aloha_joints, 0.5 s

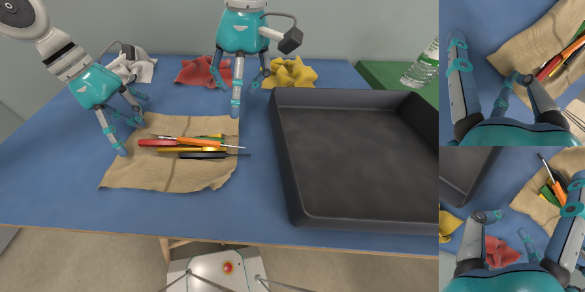R joints 82 34 -90 93 86 -71 2, 442 -93 88, -1 0 -100, 28 96 0, 35, tips 0 -24 123, 96 0 108, 0 24 123, -95 0 110. L joints 57 43 -73 89 -93 58 -46, 444 128 20, -7 -40 -91, -10 -91 41, 0, tips 0 6 125, 87 0 116, 0 -4 127, -85 0 117. Torso joints 490. Base. Head -9 52. Camera 151 -11 277, 61 -9 -79, -15 -99 0
[0.987, 0.752, -1.276, 1.557, -1.618, 1.019, -0.809, 0.00, 0.000, 0.006, 0.125, 0.087, 0.000, 0.116, 0.000, -0.004, 0.127, -0.085, 0.000, 0.117, 1.427, 0.589, -1.568, 1.617, 1.499, -1.248, 0.035, 0.27, 0.000, -0.024, 0.123, 0.096, 0.000, 0.108, 0.000, 0.024, 0.123, -0.095, 0.000, 0.110, 0.490, 0.000, 0.000, 0.000, -0.150, 0.902]

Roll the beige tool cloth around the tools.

[0.990, 0.752, -1.275, 1.557, -1.618, 1.021, -0.807, 0.00, 0.000, -0.013, 0.113, 0.083, 0.000, 0.118, 0.000, 0.024, 0.110, -0.076, 0.000, 0.122, 1.427, 0.589, -1.568, 1.617, 1.499, -1.248, 0.035, 0.28, 0.000, -0.024, 0.123, 0.096, 0.000, 0.108, 0.000, 0.025, 0.123, -0.097, 0.000, 0.107, 0.490, 0.000, 0.000, 0.000, -0.150, 0.902]
